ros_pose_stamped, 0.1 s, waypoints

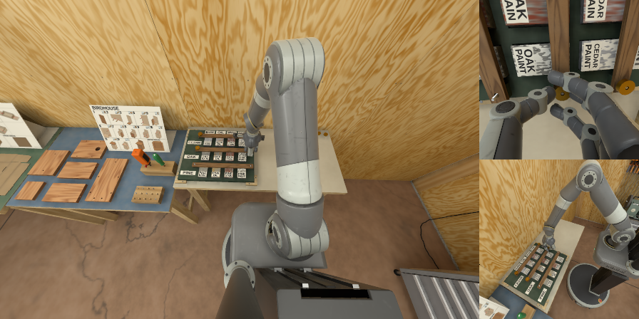R 547 95 69, 8 -1 -100, 99 -12 9, 21, tips 0 -17 174, 30 -8 172, 0 27 179, -30 -4 173. Base. Camera 6 157 878, 50 1 -87, 1 -100 0
pose: {position: {x: 0.5466, y: 0.0947, z: 0.0690}, orientation: {x: 0.749, y: 0.661, z: 0.027, w: 0.033}}
gripper: {position: 0.0206}
thumb: {thumb_x: 0.0000, thumb_y: -0.0172, thumb_z: 0.1742}
index: {index_x: 0.0303, index_y: -0.0081, index_z: 0.1721}
middle: {middle_x: 0.0000, middle_y: 0.0267, middle_z: 0.1790}
ring: {ring_x: -0.0303, ring_y: -0.0040, ring_z: 0.1727}
base: {forward: 0.0000, left: 0.0000, turn_left: 0.000}

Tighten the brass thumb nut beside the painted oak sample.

pose: {position: {x: 0.5496, y: 0.0950, z: 0.0693}, orientation: {x: 0.792, y: 0.610, z: 0.026, w: 0.036}}
gripper: {position: 0.0050}
thumb: {thumb_x: 0.0000, thumb_y: 0.0009, thumb_z: 0.1662}
index: {index_x: 0.0303, index_y: -0.0074, index_z: 0.1722}
middle: {middle_x: 0.0000, middle_y: 0.0049, middle_z: 0.1720}
ring: {ring_x: -0.0303, ring_y: -0.0041, ring_z: 0.1727}
